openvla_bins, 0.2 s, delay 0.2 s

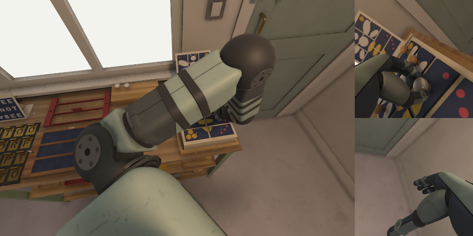R 518 247 266, 0 52 85, 73 -58 36, 81, tips 13 -10 103, 18 89 104, 3 90 105, -11 90 102. L 197 -11 724, -1 52 85, 6 85 -52, 23, tips 13 -20 104, 20 -56 105, 6 -56 106, -8 -36 48. Base. Head 47 58. Camera 715, 0 -52 -85

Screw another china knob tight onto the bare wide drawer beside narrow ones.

128 128 128 128 128 128 255 128 128 128 128 128 128 128 128 128 128 128 128 128 129 128 126 167 192 25 128 127 128 128 128 128 128 128 128 128 128 128 128 128 128 128 128
